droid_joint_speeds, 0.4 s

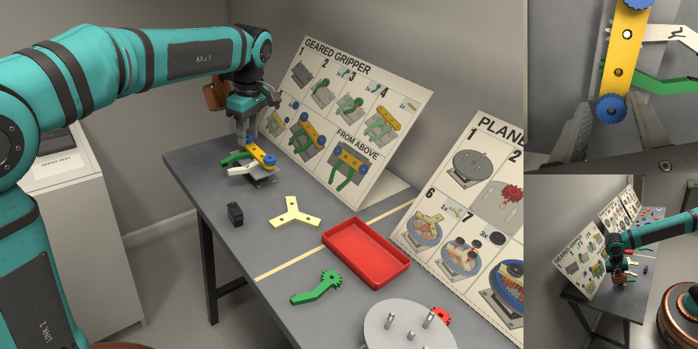R joints -18 0 101 0 79 -88, 625 178 88, -1 -1 -100, -96 -27 1, 40. Camera 123 -422 568, 54 58 -61, 75 -66 3

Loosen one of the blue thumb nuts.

[0.00, 0.00, 0.00, 0.01, -0.01, 2.05, 0.63]
